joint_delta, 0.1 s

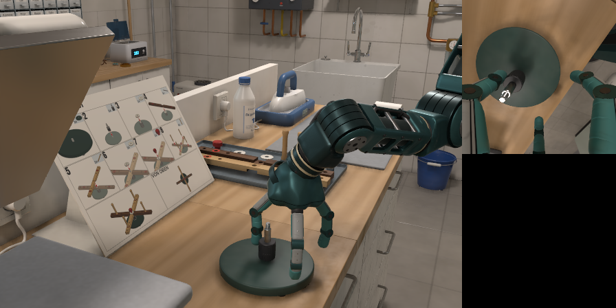R joints -84 27 76 -36 -86 -117, 193 471 56, 0 0 -100, -95 -31 -1, 117, tips 0 -68 153, 58 33 153, -57 33 152. Torso joints 773. Base. Camera -286 1013 481, 72 -61 -33, -64 -77 1

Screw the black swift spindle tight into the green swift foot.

R493474545499480494499t500502500i500500499m500500500 B500500500
